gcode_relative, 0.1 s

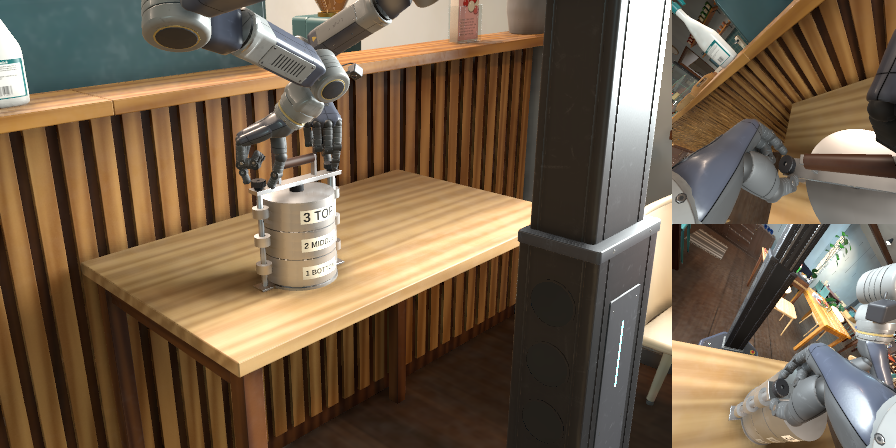R 483 -92 217, -11 5 -99, -88 46 12, 20, tips 15 23 124, 15 71 126, 7 43 74, -10 40 66, -21 39 60. L 489 82 218, 10 6 -99, -85 -51 -12, 19, tips 16 -23 124, 15 -71 126, 7 -43 74, -10 -40 66, -21 -40 60. Base. Camera -528 814 579, 70 -63 -34, -68 -74 -2

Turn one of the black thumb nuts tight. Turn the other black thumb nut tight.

T1 G91 G1 X0.3 Y-0.1 Z-0.2 A0.0 B0.0 C0.0 S16.4
T1 M100 (thumb) -0.4 3.5 0.0
T1 M100 (index) -0.2 -4.1 0.0
T2 G91 G1 X0.0 Y0.0 Z0.0 A0.0 B0.0 C0.0 S16.2
T2 M100 (thumb) -0.8 -2.2 0.0
T2 M100 (index) 0.1 4.8 -0.9
